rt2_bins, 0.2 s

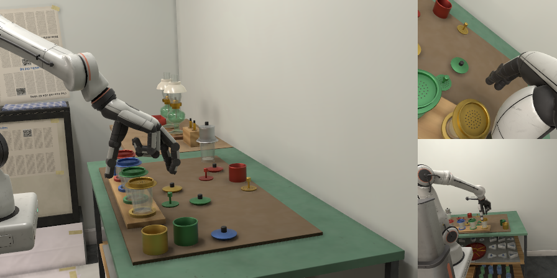R 476 -175 929, 0 -3 -100, 100 -4 0, 136, tips 21 -14 176, 34 146 178, 9 148 178, -14 57 94, -30 55 85. Base. Camera 307 -1441 1270, 26 94 -21, 96 -28 -3

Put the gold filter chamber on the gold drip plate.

0 128 107 124 129 127 109 43 128 134 128 128 121 128 128 122 128 128 128 128 128 128 128 128 128 128
